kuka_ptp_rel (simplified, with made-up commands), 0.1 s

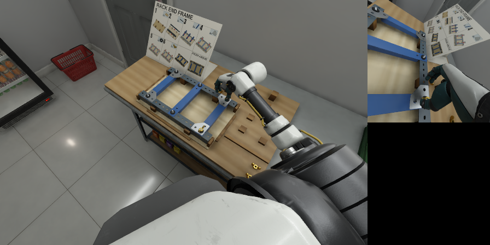R joints 3 42 99 38 -63 6, 466 -439 104, 0 0 -100, 100 1 0, 51, tips 13 11 124, 24 76 125, 6 76 125, -10 40 66, -21 39 60. Torso joints 440. Base. Head -26 57. Camera 53 -36 709, 48 -23 -84, -44 -90 0

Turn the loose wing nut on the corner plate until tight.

PTP_REL {A1 1.66, A2 -0.34, A3 -1.78, A4 1.47, A5 -0.46, A6 -3.16}
GRIP(36.1)
